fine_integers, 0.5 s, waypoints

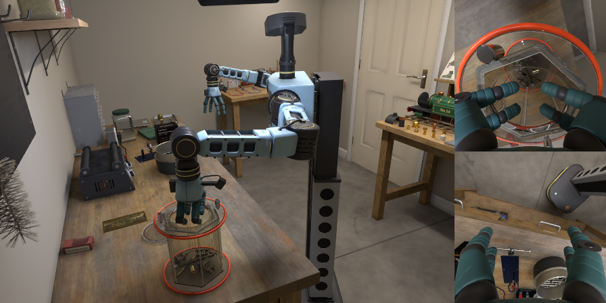R 416 -356 183, 0 10 -99, -69 72 8, 112, tips 19 -66 131, 19 66 131, -19 66 131, -19 -66 131. L 331 631 159, 1 -1 -100, -3 100 -1, 27, tips 19 21 109, 19 -22 109, -19 -21 109, -19 21 109. Base. Camera 139 1324 642, 12 -92 -38, -99 -11 -6
41561,-35634,18333,-11553,28796,1509,11170,1858,-6591,13113,1857,6575,13119,-1857,6573,13120,-1857,-6574,13120,33063,63095,15927,-491,31349,-82,2661,1857,2112,10893,1857,-2169,10928,-1857,-2135,10902,-1857,2145,10941,0,0,0

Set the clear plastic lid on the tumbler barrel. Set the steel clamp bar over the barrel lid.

42081,-35110,17973,-9248,30026,44,11170,1858,-6583,13116,1857,6567,13123,-1857,6567,13123,-1857,-6567,13123,33032,63121,15916,-493,31349,-98,2682,1857,2191,10940,1857,-2145,10918,-1857,-2075,10923,-1857,2076,10906,-3,2,2
